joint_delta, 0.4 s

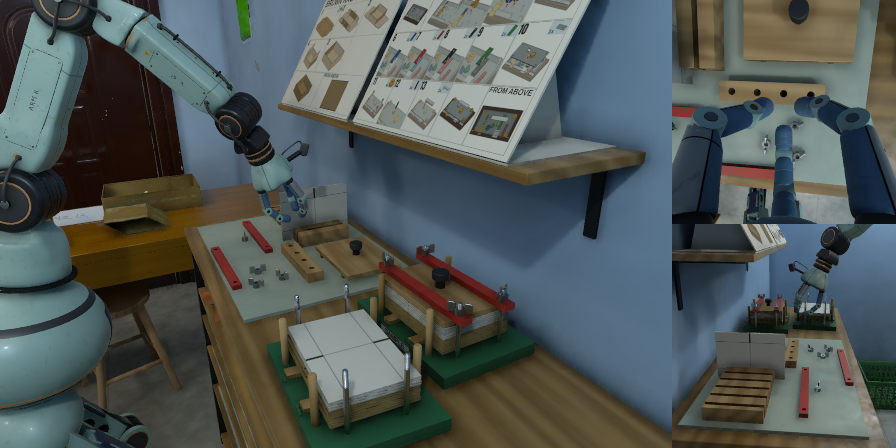R joints 36 12 116 40 28 71, 436 -253 166, 44 -4 -90, -67 -67 -30, 24, tips 0 -20 147, 17 10 147, -18 10 147. Torso joints 268. Base. Camera -191 -1073 513, 64 69 -35, 72 -69 -4

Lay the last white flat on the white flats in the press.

R354535415258498711500t500501500i500499500m501499499 B500500500
